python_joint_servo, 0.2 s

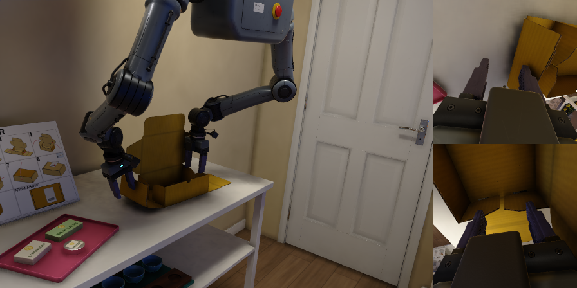R joints -6 23 -38 91 -36 -67 -13, 263 -139 86, 1 0 -100, 100 -2 1, 68. L joints -12 29 -21 86 -52 -39 72, 262 214 74, 0 -31 -95, -1 -95 31, 52. Torso joints 738. Base. Camera -756 1009 610, 60 -75 -26, -76 -64 9
right.servo_j([-0.111, 0.401, -0.664, 1.593, -0.635, -1.169, -0.225])
right.gripper.move(0.068)
left.servo_j([-0.201, 0.512, -0.359, 1.494, -0.910, -0.672, 1.249])
left.gripper.move(0.052)
torso.move(0.738)
base.move(0.000, 0.000, 0.000)

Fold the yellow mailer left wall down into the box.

right.servo_j([-0.108, 0.404, -0.678, 1.571, -0.622, -1.156, -0.231])
left.servo_j([-0.217, 0.494, -0.361, 1.600, -0.959, -0.746, 1.338])
